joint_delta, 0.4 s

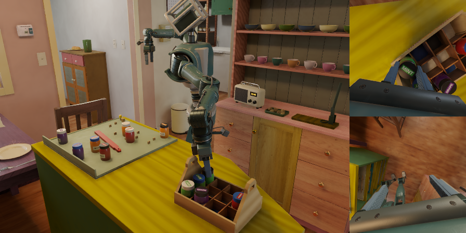R joints 138 62 -123 110 -67 94 -138, 399 -309 302, 0 0 -100, 0 -100 0, 110. L joints 105 131 -100 44 73 -87 106, -165 768 82, -17 -3 -99, -19 98 0, 43. Torso joints 476. Base. Camera -252 1667 624, 21 -91 -34, -97 -22 -1

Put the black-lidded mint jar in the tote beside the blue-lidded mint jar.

L509498491494497506498515 B500500500
